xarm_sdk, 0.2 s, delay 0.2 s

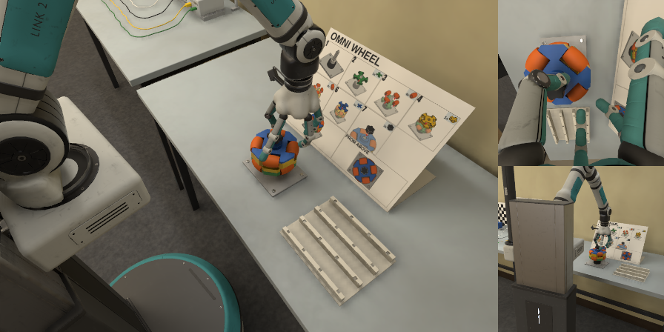R 540 -126 139, 0 0 -100, 39 -92 0, 58, tips 0 -42 148, 111 -36 131, 20 28 146, -20 28 147, -111 -36 131. Base. Camera 91 -487 711, 40 49 -77, 73 -68 -5
arm.set_servo_cartesian([540.5, -126.3, 139.0, -179.8, -0.1, 23.1])
arm.set_gripper_position(312)
arm.move_thumb(0.0, -41.8, 148.2)
arm.move_index(111.5, -36.1, 130.5)
arm.move_middle(20.4, 28.0, 146.2)
arm.move_ring(-20.3, 28.0, 146.8)
arm.move_little(-111.4, -36.4, 130.5)
base.move(0.0, 0.0, 0.0)

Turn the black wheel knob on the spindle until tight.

arm.set_servo_cartesian([532.3, -140.2, 138.1, -179.8, -0.1, 52.0])
arm.set_gripper_position(281)
arm.move_thumb(0.0, -32.8, 146.8)
arm.move_index(112.9, -36.6, 129.5)
arm.move_middle(20.5, 28.1, 146.1)
arm.move_ring(-20.2, 27.9, 146.9)
arm.move_little(-113.7, -36.4, 128.1)
base.move(0.2, 0.0, 0.0)
